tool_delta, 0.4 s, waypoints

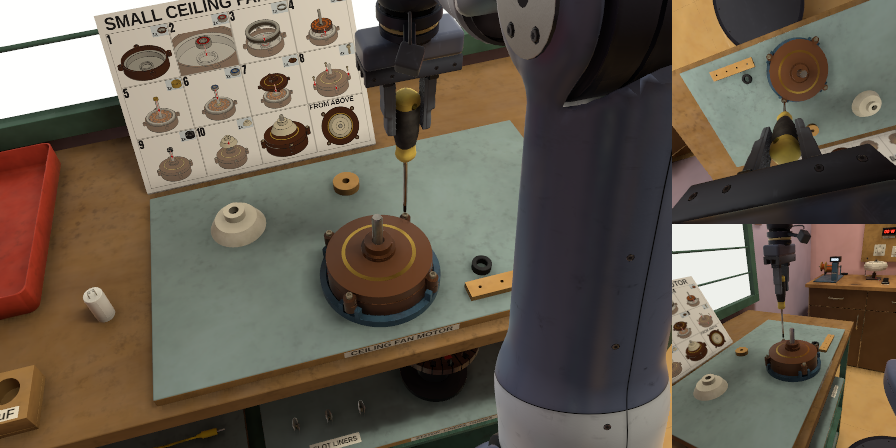R 53 431 565, 0 100 1, -98 0 -21, 33. Base. Camera 674, -6 73 68, 100 8 0

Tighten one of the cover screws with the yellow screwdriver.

R499498500500501391491
